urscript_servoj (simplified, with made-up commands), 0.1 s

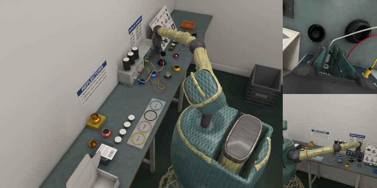R joints 112 50 38 45 -55 -77 -28, 852 -765 60, 0 0 -100, -21 98 0, 11. Torso joints 524. Base. Camera -127 686 1322, 44 -53 -72, -80 -60 -5
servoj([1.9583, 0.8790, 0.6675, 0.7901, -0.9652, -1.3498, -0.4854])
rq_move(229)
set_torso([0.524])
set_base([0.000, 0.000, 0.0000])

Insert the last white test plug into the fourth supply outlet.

servoj([1.9386, 0.8589, 0.6733, 0.7597, -0.9522, -1.3496, -0.4920])
rq_move(255)
set_base([0.000, 0.000, -0.0001])
